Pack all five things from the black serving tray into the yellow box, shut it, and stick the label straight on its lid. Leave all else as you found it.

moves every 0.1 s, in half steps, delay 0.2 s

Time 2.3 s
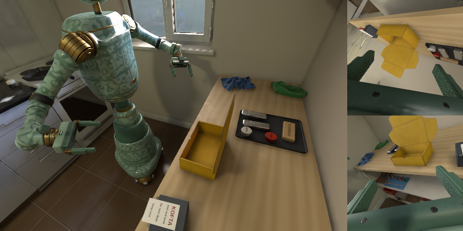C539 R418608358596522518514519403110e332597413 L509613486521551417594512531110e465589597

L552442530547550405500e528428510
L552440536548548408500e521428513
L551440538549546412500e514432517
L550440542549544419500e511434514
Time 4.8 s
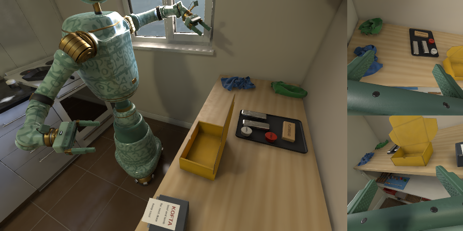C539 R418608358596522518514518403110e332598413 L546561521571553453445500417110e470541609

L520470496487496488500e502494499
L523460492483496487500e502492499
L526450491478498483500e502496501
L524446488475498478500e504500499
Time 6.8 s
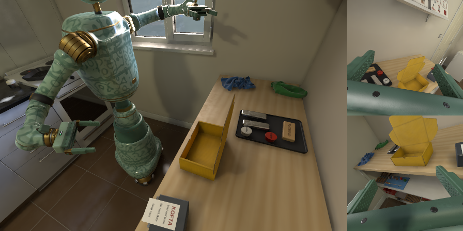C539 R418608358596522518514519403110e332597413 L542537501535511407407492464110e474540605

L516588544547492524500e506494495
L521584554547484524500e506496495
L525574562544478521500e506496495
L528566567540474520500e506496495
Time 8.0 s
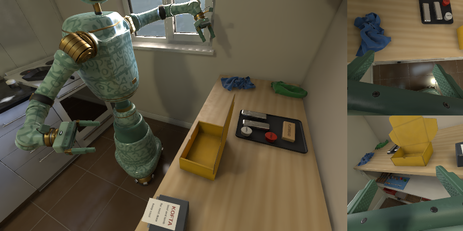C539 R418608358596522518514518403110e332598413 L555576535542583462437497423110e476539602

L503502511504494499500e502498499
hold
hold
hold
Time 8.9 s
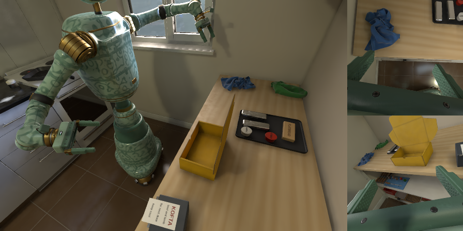C539 R418608358596522518514518403110e332597413 L556577539544585469442500418110e477538602

B521491470
B525488463
B528486457
B530485453
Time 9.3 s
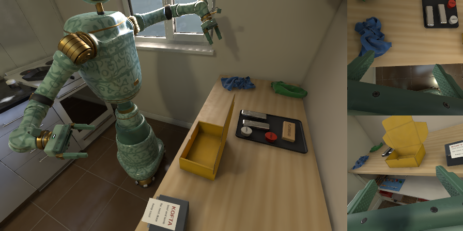C539 R414608351597522510506518402110e332597412 L565577521541585466436500423110e489538592

B532484451
B533484451
B532485452
L500498500500500500500 B530485454
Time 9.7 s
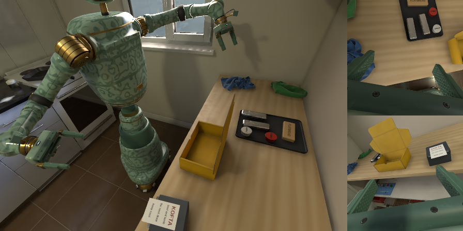C539 R404608340597522497492518402110e332597412 L578577486536585461426500433110e512538568

B527486459
B524489464
B520491471
B514493479
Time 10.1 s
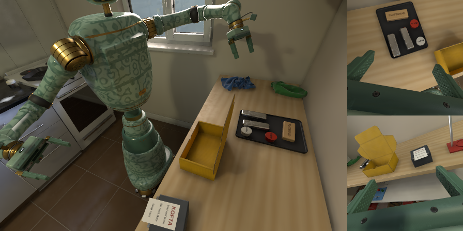C539 R394608330596522484480519404110e332597411 L586577452530585456418500443110e531538542

B508496487
hold
hold
L499500504
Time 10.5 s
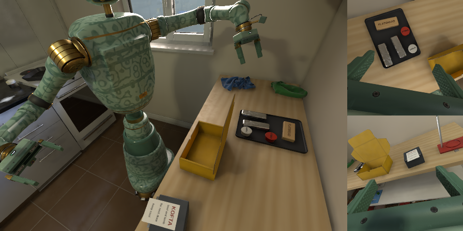C539 R389608327595522479474519405110e332597411 L588577438528585455415500448110e539538527

hold
hold
hold
hold
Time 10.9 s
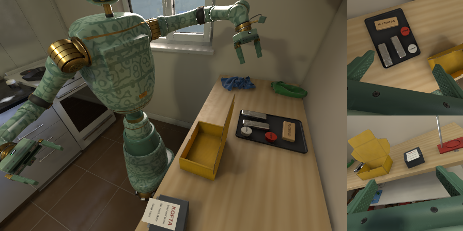C539 R389608327595522479474519405110e332597411 L588577438528585455415500448110e540538527

hold
R500506500e498502499 L500508500e502512501
R500518500e494508498 L500518500e504528499
R500528500e494516498 L500530500e504540499
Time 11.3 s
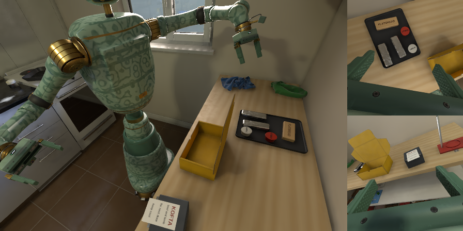C539 R389608327595522479474518405110e332597411 L588577438528585455415500448110e539538528

R500536500e496524499 L502538501e506548500
R500544500e500530500 L500544500e506554500
R500552500e502534499 L500554500e506556500
R500548500e502532499 L501548498e506550500
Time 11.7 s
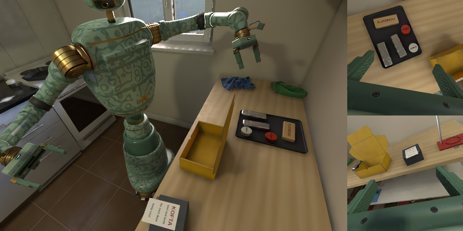C539 R389616327595522479474519405110e331601411 L588585438528585455415500448110e540546528

R500538500e502530501 L500540500e506546500
R500536500e502530501 L500536500e506544500
R500536500e502532499 L500536500e506544500
R500540500e502534499 L500540500501500502500e506546500
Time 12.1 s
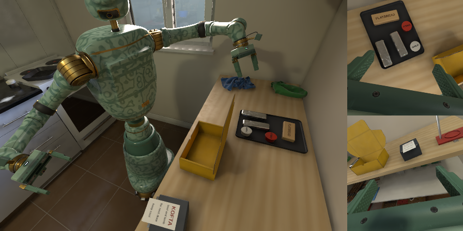C539 R389625327595522479474518405110e331608411 L588594438528585455415500448110e542558528

R500542500501500502500e504534499 L500542500e508550500
R500544500e504534499 L500544500500500500500e508552502
R499542502500500500500e506534500 L500544500e508550502
R498540501e506532500 L500540500e508548502
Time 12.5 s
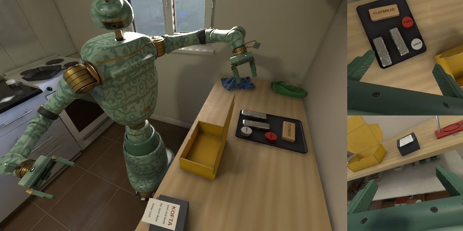C539 R389634327595523479474519405110e332615411 L588604438527585455415500448110e543568528

R498536499e504532499 L499538502e508544502
R500538500e506534500 L499540502e508546502
R500540500e506534500 L500540500e508550500
R500542500e506534500 L500542500e508552500
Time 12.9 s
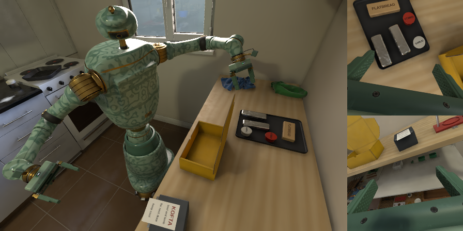C539 R389643327595523479474519405110e333622411 L588613438528585455415500448110e545578528

R500544500e508534500 L498544499e508552500
R500540500e508532500 L500538500e508548500
R500538500e506530500 L500536500e508546500
R498538501e508532500 L498538501e508548500
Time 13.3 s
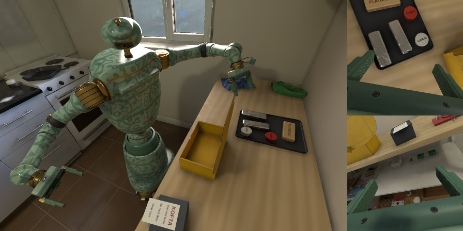C539 R389653327595523479474519405110e335629410 L588622438527585455415500448110e547589529

R499538502e508532500 L498538501e508548502
R500532500e508530500 L499530502e508548500
R500524500499500498500e506524500 L500520500e509542498
R499512502e504510501 L498510501e507526498
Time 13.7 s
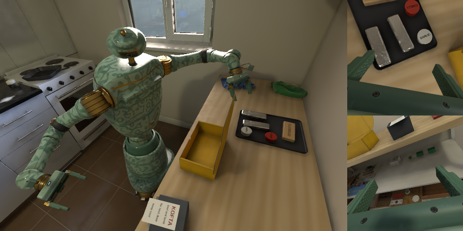C539 R389661327595523479474519405110e336636410 L588630438527585455415500448110e548599529

R498504501e501504502
hold
L500500500
L501502498500500500500
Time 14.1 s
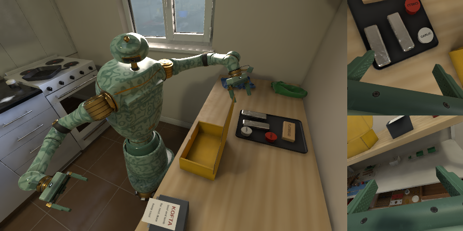C539 R389663327595522479474518405110e337639410 L587631439528585455415500448110e549605529

hold
L499504489502502501494
L500512466506504502500
R500500500 L502520444509506505492
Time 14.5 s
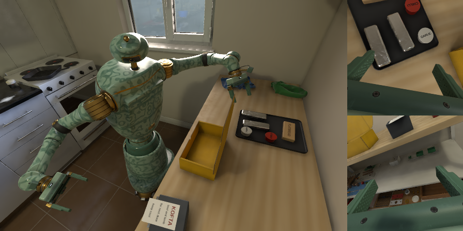C539 R389663327595522479475518405110e337640410 L588632438528585455415500448109e549605529

L503524428513508506500
L501524419515510506491
L500526416515510506500
L500526423513510506494
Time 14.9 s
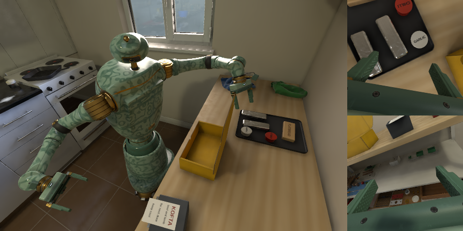C539 R389663327595522479474518405110e337639410 L588636425522589460412501453087e554606516

L501522434511508505500
L500514452507506504500
L499504477
L499500496
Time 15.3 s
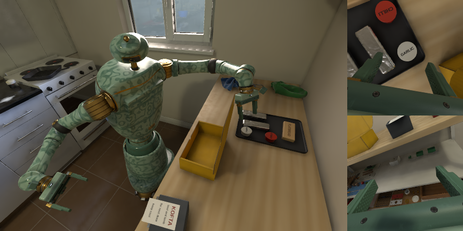C539 R389663327595522479474518405110e337639410 L588641410515594468409500459081e557605496

hold
L500500500500500500500
hold
hold
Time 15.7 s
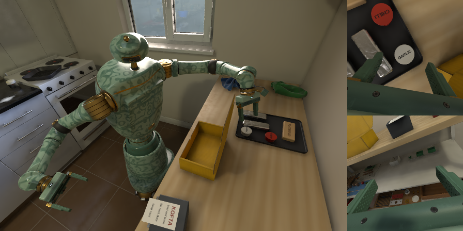C539 R389663327595522479474518405110e337639410 L588642408514594468409500459081e557604493

L502524494500500500496
L503550488
L504560487500500500496
L505554489
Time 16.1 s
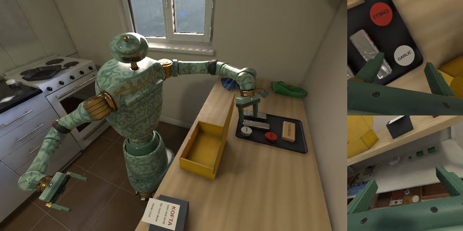C539 R389663327595522479475518405110e337639410 L588645407514594468409500460077e557605492

L502548492
L502540494
L501534496
L501532498
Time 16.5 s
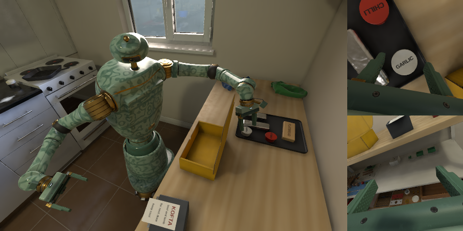C539 R389663327595522479475518405110e337639410 L589657405514594469409500460073e556611490

L500518500
L500506500
hold
L500498500500500500496
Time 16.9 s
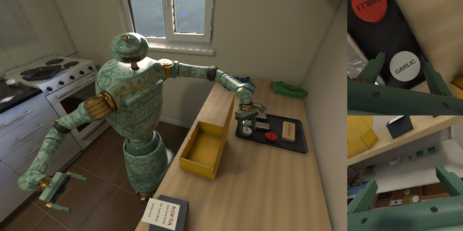C539 R389663327595522479475518405110e337639410 L589662404514594468409500460073e556615489

hold
hold
L499500502500500500496
hold
L500500500500500500496
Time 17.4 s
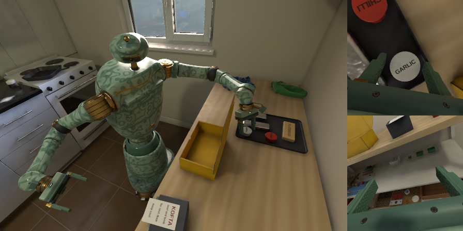C539 R389663327595522479475518405110e337639410 L589662404514594468409500460065e556615489

hold
L498498499500500500496
hold
L499498502500500500496
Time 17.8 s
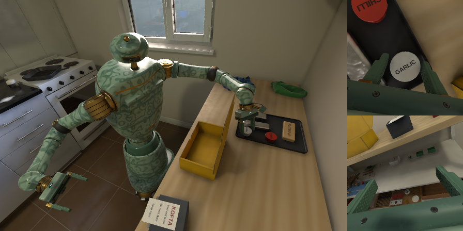C539 R389663327595522479475518405110e337639410 L589662404514594469409500459057e556615489

hold
L500500500500500500496
hold
hold
L499496502
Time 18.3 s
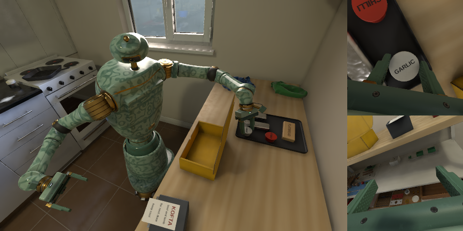C539 R389663327595522479475518405110e337639410 L589662404514594469409500459053e556615489

L499476502
L500452500
L498440499
L498444499
L499464502
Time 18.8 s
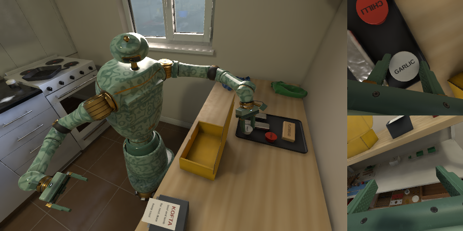C539 R389663327595522479475518405110e337639410 L589657404514594469409500459053e556612489

hold
hold
hold
L481492528502494501500
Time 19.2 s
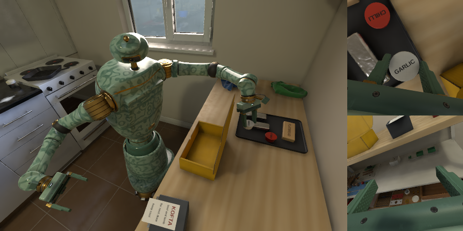C539 R389663327595522479475518405110e337639410 L589650404514594469409500459053e556608489

L461486559504488501500
L448480583503484503500
L442478589505482506500
L441478593507480506500
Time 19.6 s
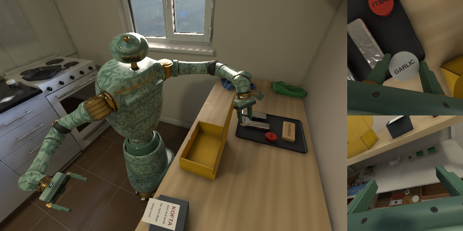C539 R389663327595522479475518405110e337639410 L584648412516594471411501454053e557607495

L438478594507480506500
L438478594507480506500
L438478594507480506500
L437478592507480506500
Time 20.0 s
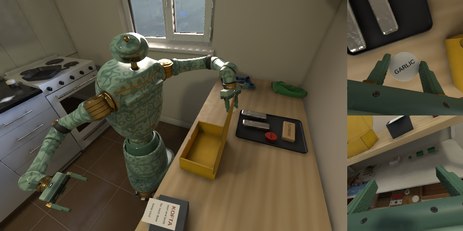C539 R389663327595522479475518405110e337639410 L572643432517596476419500442053e555605514

L432478582507480506500
L422480546507476504500
L416482502505476504500
L429488450502480501500
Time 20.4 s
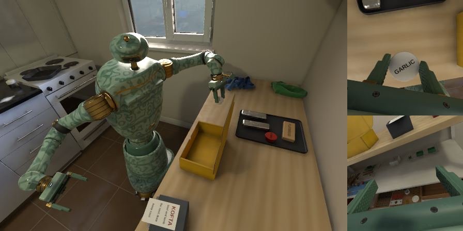C539 R389663327595522479475518405110e337639410 L558638450517597482429500430053e549602529

L446494415499486498500
L456498397499490498500
L460498396497492497500
L462498397497492497500
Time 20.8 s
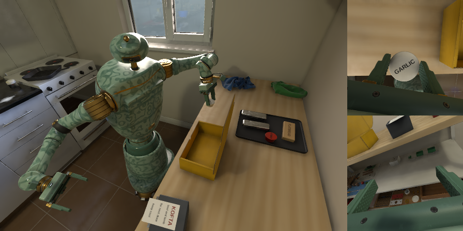C539 R389663327595522479474518405110e337639410 L544636438520597486439501421053e554600516

L462498397495492496500
L462500397495492496500
L460500396497492497500
L461498394497492497500
